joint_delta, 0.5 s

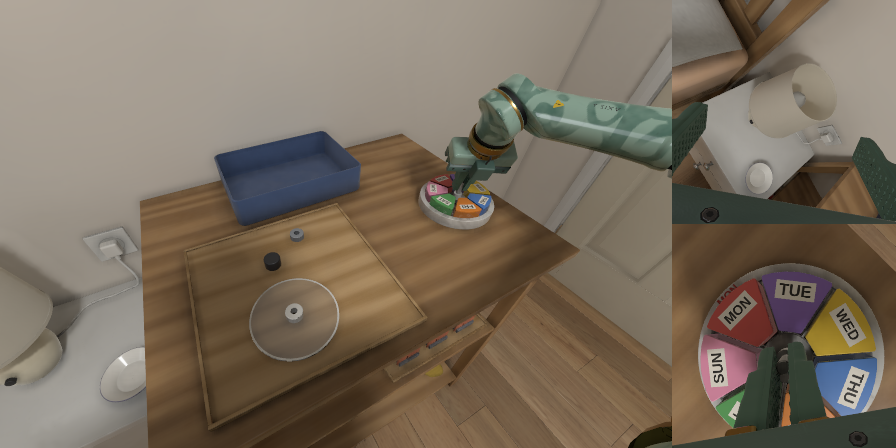R joints 113 76 -99 97 -132 88 28, 566 -501 861, 31 -18 -93, -50 -87 0, 9. L joints 65 127 -11 128 -103 85 57, 399 459 1166, 70 29 -66, 65 -63 42, 110. Torso joints 186. Base. Head -25 43. Camera 213 -35 1223, 66 -31 -68, -42 -91 0

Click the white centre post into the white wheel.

R499501501501499498501533 L500500500500499500501500 B500500500
